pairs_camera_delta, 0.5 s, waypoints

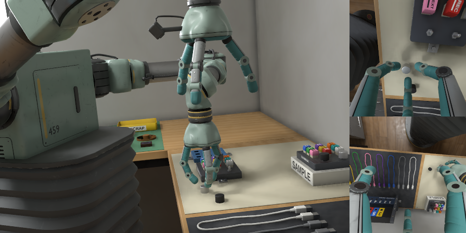R 65 -49 729, 8 98 18, 36 -20 91, 142, tips 0 -82 147, 71 41 147, -71 41 147. L 77 157 1001, 9 98 19, 77 -18 62, 36, tips 0 26 146, 23 -13 147, -23 -12 147. Base. Camera 374, -9 -98 -18

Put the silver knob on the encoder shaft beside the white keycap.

R: position x=+0 y=+0 z=+1 rotation rx=+0.0 ry=+0.0 rz=-0.1 | L: position x=-2 y=+17 z=-3 rotation rx=-0.1 ry=+2.4 rz=+0.6 grip=-1 thumb thumb_x=+0 thumb_y=+0 thumb_z=+0 index index_x=+1 index_y=-1 index_z=+0 middle middle_x=+0 middle_y=+0 middle_z=+0 | base forward=+0 left=+0 turn_left=+0.0
